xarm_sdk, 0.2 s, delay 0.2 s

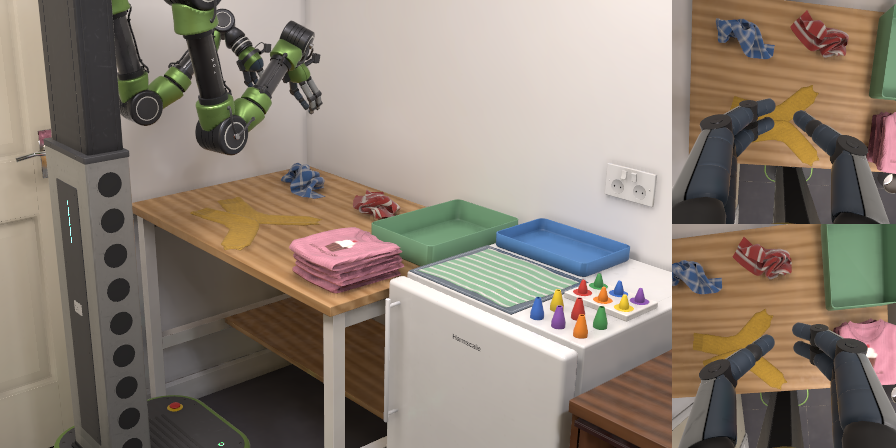R 518 -87 388, 41 0 -91, 0 -100 0, 20, tips 0 -19 145, 12 18 147, -12 18 147. L 515 134 389, 41 0 -91, 0 -100 0, 20, tips 0 19 145, 12 -18 147, -12 -18 147. Base. Camera -1067 -2205 956, 59 74 -33, 78 -62 0
right.set_servo_cartesian([517.9, -86.6, 388.1, 180.0, -24.1, -0.1])
right.set_gripper_position(133)
right.move_thumb(0.0, -19.3, 145.0)
right.move_index(11.5, 17.6, 146.6)
right.move_middle(-11.5, 17.6, 146.6)
left.set_servo_cartesian([515.2, 133.7, 388.8, -179.9, -24.0, 0.0])
left.set_gripper_position(134)
left.move_thumb(0.0, 19.1, 145.5)
left.move_index(11.5, -17.9, 146.7)
left.move_middle(-11.5, -17.9, 146.6)
base.move(0.0, 0.0, 0.0)

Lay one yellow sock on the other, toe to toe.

right.set_servo_cartesian([517.9, -85.8, 365.4, 180.0, -24.0, -0.1])
right.set_gripper_position(137)
right.move_thumb(0.0, -19.5, 145.1)
right.move_index(11.5, 17.9, 146.7)
right.move_middle(-11.5, 17.9, 146.7)
left.set_servo_cartesian([516.0, 133.9, 366.0, -179.9, -24.0, 0.1])
left.set_gripper_position(138)
left.move_thumb(0.0, 19.3, 145.5)
left.move_index(11.5, -18.2, 146.8)
left.move_middle(-11.5, -18.2, 146.8)
base.move(0.3, 0.0, 0.0)
